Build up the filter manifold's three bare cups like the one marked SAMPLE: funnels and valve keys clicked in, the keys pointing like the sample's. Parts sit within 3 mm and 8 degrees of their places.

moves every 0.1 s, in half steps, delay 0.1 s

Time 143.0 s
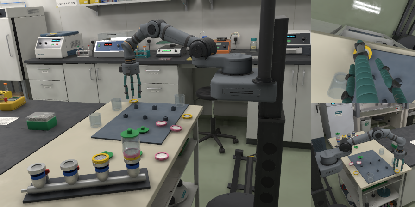C518 R458627688501600499580500560066e498529654

hold
R500500500
hold
R500502500
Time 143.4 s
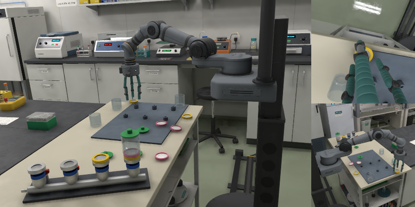C518 R458628688500600500580500560066e498529654

R500512497
R501522496
R501524496
R501518498
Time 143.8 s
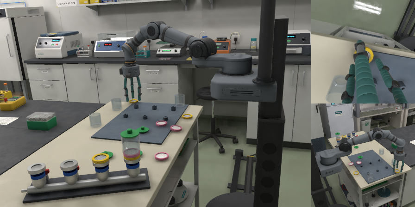C518 R458631688500600500580500560066e498530654

R500510500
hold
hold
R500500500500500500478
hold
